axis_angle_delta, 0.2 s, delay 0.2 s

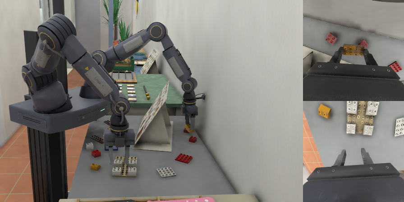R 464 -197 98, 0 0 -100, 76 64 0, 46. L 531 357 78, 7 7 -99, 68 -73 -1, 62. Base. Camera 1013 -969 619, -46 84 -29, 87 49 4

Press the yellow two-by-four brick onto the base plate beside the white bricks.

right position: 0.0 0.0 -0.1; rotation: -0.65 -0.64 -0.41 0.1
left position: 4.3 -9.2 0.3; rotation: -0.22 -0.13 -0.97 2.4; gripper: 5.3
base: 0.0 0.0 0.0
